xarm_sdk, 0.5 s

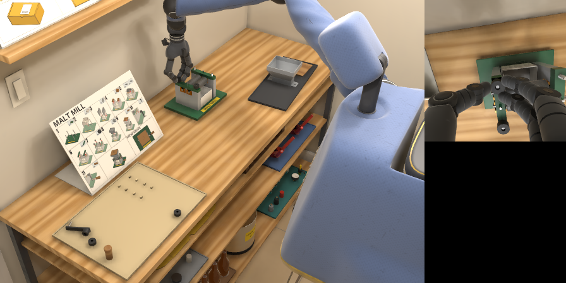R 952 -488 148, 0 0 -100, -22 -97 0, 13, tips 0 -18 175, 15 20 177, -15 16 176. Base. Camera -146 1031 1297, 41 -67 -63, -85 -53 1
arm.set_servo_cartesian([952.4, -488.4, 147.9, -179.7, -0.2, -12.9])
arm.set_gripper_position(74)
arm.move_thumb(0.0, -17.8, 174.9)
arm.move_index(15.2, 19.7, 177.4)
arm.move_middle(-15.2, 16.1, 176.5)
base.move(0.0, 0.0, 0.0)

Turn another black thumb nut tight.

arm.set_servo_cartesian([955.2, -490.7, 147.8, -179.7, -0.1, -71.2])
arm.set_gripper_position(0)
arm.move_thumb(0.0, 5.5, 164.2)
arm.move_index(15.2, -1.2, 169.4)
arm.move_middle(-15.2, 0.8, 170.6)
